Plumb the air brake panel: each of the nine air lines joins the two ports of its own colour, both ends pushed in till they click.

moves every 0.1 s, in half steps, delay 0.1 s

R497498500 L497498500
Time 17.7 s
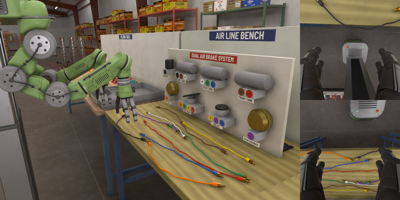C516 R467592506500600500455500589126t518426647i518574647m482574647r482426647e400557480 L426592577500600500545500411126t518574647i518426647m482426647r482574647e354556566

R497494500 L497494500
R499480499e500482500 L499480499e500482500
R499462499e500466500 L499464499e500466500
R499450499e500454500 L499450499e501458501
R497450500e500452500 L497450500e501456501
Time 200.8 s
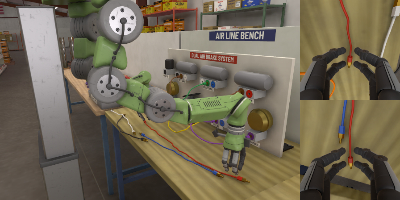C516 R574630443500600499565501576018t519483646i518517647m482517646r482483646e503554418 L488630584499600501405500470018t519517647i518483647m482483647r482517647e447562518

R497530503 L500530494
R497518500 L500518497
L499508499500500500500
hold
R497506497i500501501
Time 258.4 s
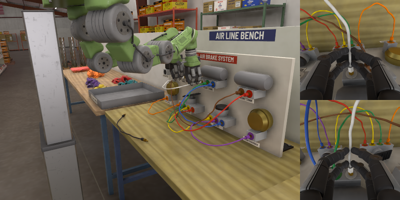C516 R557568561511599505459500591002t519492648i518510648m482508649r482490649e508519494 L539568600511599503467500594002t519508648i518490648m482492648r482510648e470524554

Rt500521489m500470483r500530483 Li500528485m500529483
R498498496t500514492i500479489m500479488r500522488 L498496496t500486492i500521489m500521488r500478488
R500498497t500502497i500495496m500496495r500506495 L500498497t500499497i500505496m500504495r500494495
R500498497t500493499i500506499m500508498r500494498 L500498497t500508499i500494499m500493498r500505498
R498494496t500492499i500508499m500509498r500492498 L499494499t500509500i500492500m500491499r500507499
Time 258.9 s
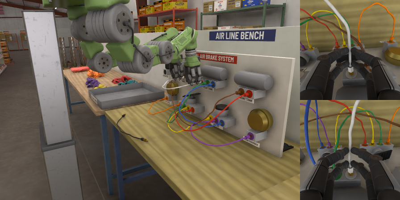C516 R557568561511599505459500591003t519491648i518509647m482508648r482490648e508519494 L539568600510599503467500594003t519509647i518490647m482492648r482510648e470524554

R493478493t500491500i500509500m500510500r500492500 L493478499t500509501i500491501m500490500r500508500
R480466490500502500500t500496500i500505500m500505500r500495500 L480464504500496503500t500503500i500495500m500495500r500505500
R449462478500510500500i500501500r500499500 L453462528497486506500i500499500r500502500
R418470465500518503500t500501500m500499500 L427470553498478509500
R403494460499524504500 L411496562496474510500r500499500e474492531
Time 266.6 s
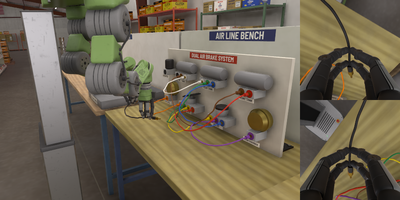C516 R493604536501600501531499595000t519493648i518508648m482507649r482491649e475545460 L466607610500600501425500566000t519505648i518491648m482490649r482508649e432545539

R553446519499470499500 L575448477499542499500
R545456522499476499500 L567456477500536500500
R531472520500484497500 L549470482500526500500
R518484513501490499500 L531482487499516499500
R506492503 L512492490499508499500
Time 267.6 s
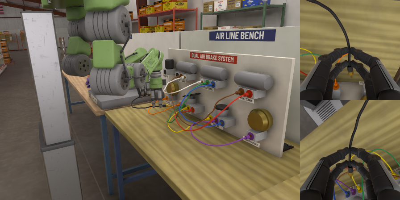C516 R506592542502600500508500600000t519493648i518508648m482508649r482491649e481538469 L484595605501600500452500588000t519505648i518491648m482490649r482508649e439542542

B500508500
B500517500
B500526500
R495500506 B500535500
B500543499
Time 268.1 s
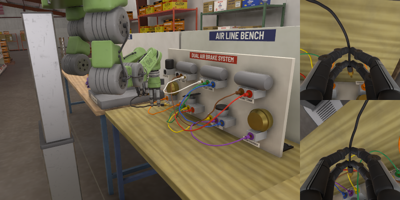C516 R501592550501600501508499600000t519493648i518508648m482508649r482491649e476538478 L480594613500600501452500588000t519505648i518491648m482490649r482508649e434542552

B500549499
B500553500
B500555500
B501555499
B501555499
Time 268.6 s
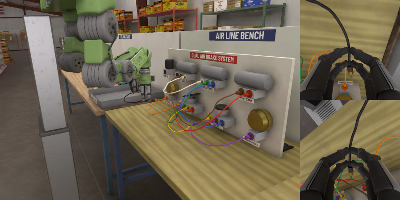C516 R490592574502600500508500600000t519493648i518508648m482508649r482491649e466538498 L468595637501600500452500588000t519505648i518491648m482490649r482508649e424542572

B500553500
B499549500
B500543500
B500536500
B500528500
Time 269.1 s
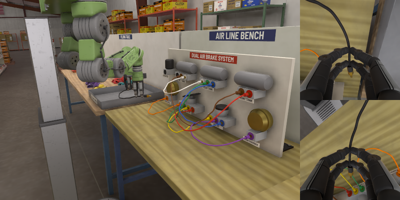C516 R478592598502600500508500600000t519493648i518508648m482508649r482491649e453538522 L456595661501600500453501588000t519505648i518491648m482490649r482508649e412542596

B500519499
B500510499
hold
hold
hold
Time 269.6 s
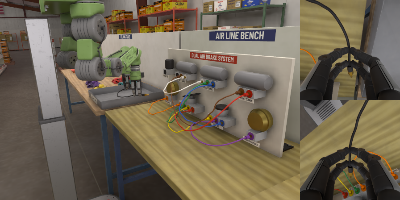C516 R475592604502600500508500600000t519493648i518508648m482508649r482491649e449538530 L454595667501600500453500588000t519505648i518491648m482490649r482508649e408542604

hold
hold
hold
hold
hold
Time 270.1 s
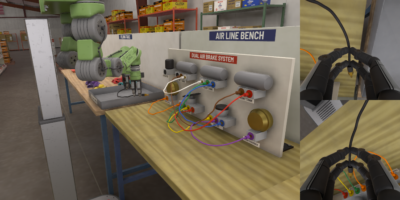C516 R475592604502600500508500600000t519493648i518508648m482508649r482491649e449538531 L453595667501600500453500588000t519505648i518491648m482490649r482508649e408542604

hold
hold
R512492505500494500500 L515490492500502500500
R530482514500484500500 L535480489500504500500
R559466524500474500500 L566462481500508500500
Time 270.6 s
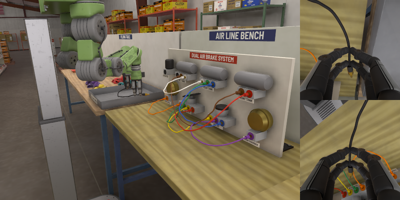C516 R477591605502600500505500600000t519493648i518508648m482508649r482491649e450538531 L456594666500600500454500589000t519505648i518491648m482490649r482508649e409542605

R585450529500466500500 L592446470500510500500
R597436527501462499500 L602436463500512500500
R599430520501462499500 L600434459500512500500e560466514
R597426513501466499500 L599430457500512500500e564464516
R595428506501470499500 L596432460500512500500
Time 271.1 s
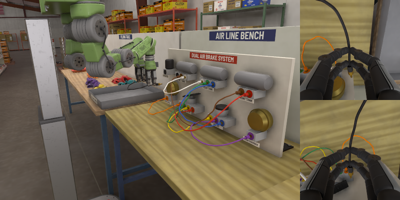C516 R501576612501600501473500596000t519493648i518507648m482508649r482491649e462529543 L481579658500600500463500593000t519505648i518491648m482490649r482508649e421533608

R589440503501474499500 L590438466500510497500
R579460502500480497500 L581450474499508499500
R557482500500486497500 L560468485499506499500
R531502501 L538484497
R510506498501498499500 L517494499
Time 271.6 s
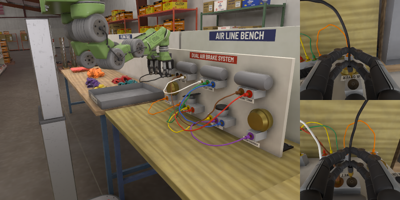C516 R521566614501600501455500589000t519493648i518507648m482507649r482491649e476517551 L502567652499600500470500595000t519505648i518491648m482490649r482508649e438521612

L501496499501500499500
R496498496
hold
hold
hold
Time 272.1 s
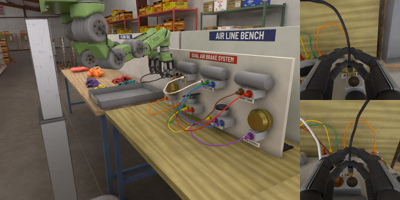C516 R522567614502600501454500589000t519493648i518507648m482507649r482491649e477518551 L503566653500600500470500595000t519505648i518491648m482490649r482508649e439521612

R505500507501504499500 L506498503501500499500
R509502514501508499500 L509498508501498496500
R510500512500508500500 L510498509
R510498507 L510500507
R510498504501502499500 L510498504
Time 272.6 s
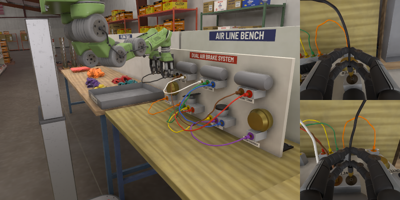C516 R524567617502600501459500591000t519493648i518507648m482508649r482491649e478516553 L506567655502600500469500595000t519505648i518491648m482490649r482508649e440521614

R509500502 L508498500
R507496501 L508496500
R507498498 L506496500
R506498500 L504498498
hold
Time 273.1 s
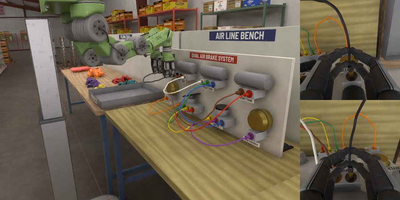C516 R526567618503600501459500591000t519493648i518507648m482507649r482491649e480515555 L508566656502600500469500595000t519505648i518491648m482490649r482508649e443520615

hold
R503498497 L501498499
hold
R506498497 L503498500
R514496499 L511498502
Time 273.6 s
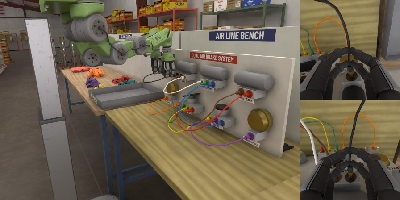C516 R526567619503600501459500591000t519493648i518507648m482508649r482491649e480515555 L508567656502600500469500595000t519505648i518491648m482490649r482508649e443520615

R521496503 L519498506
R524500506 L523500507
R529498507 L524500509
R526500507 L524500509
R526500507 L526500507
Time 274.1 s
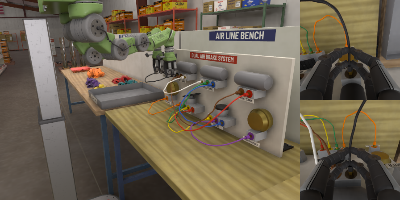C516 R530567620502600501459500591000t519493648i518507648m482507649r482491649e483511558 L511567658501600500469500595000t519505648i518491648m482490649r482507649e447518617

R526500507 L526498507
R526498507 L526496507
R526496507
R520496505 L520494505
R506496500 L506496497
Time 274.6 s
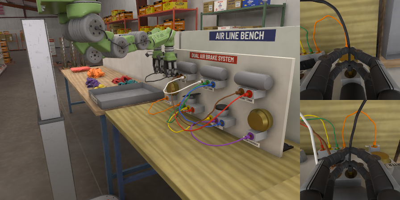C516 R530567620502600501459500591000t519493648i518507648m482508649r482491649e484510558 L511567658500600500469500595000t519505648i518491648m482490649r482507649e448517618

R495498493 L495496493
R493498493 L494498492
R493498493 L494498492
Re499510499
R497498494
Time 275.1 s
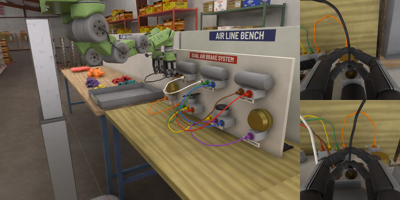C516 R529567619503600502459500591000t519493648i518507648m482508649r482491649e481514556 L510567657502600501469500595000t519505648i518491648m482491649r482508649e445519616

Rt500519490i500476487m500474486r500526486
Rt500514494i500483492m500481491r500519491 L496496496
Rm500482492r500519492
R498498496t500511495i500486494m500485493r500516493 L497498497t500483491i500526486m500526486r500473485
R501498496t500502497i500496496m500495496r500506496 L500498497t500495495i500512492m500512492r500488492
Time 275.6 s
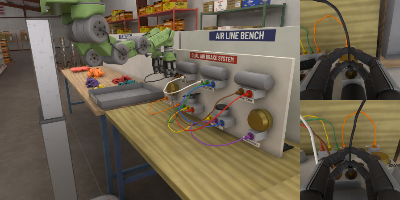C516 R529567619503600502459500591000t519493649i518508648m482508649r482491649e481514556 L510567657502600500469500595000t519505648i518491648m482491649r482508649e444520616

R501498496t500493498i500506498m500506497r500496497 L500496497t500508498i500497497m500497497r500504497
R500498497t500490498i500509498m500509498r500492498 L500498497t500511499i500492498m500493498r500509498
R497488497t500491499i500510500m500509499r500491499 L497488497t500512500i500491499m500491499r500510498
R491476492t500495500i500506500m500506500r500494500 L491476498t500507501i500493501m500493501r500508500
R480456487t500499500m500502500r500498500 L482460516t500502500m500497500r500503500
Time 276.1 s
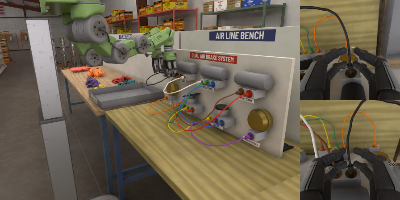C516 R529566619503600502459500591017t519483646i518516646m482516647r482484647e481513556 L510565657502600500469500595017t519517646i518484646m482484646r482516646e445519616

R470434483 L474446544i500500501
R464434480 L467446562
R462448479 L466464569
R470470483 L473482556
R483486489 L479492535
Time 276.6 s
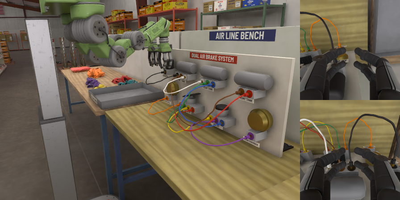C516 R521551615504600502459499591018t519483646i518517646m482517647r482483646e477508552 L503555671502600500469500595019t519518646i518483647m482483646r482517646e443511623

R491496492 L486496512
L494498500
hold
hold
hold
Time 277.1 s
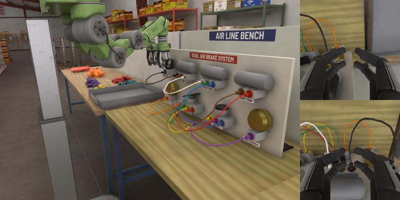C516 R520551614503600502459500591018t519483646i518517646m482517647r482483646e475507551 L501554675502600500469500595019t519518646i518483647m482483646r482517646e442510625

hold
hold
R497498497
hold
R497498494
hold
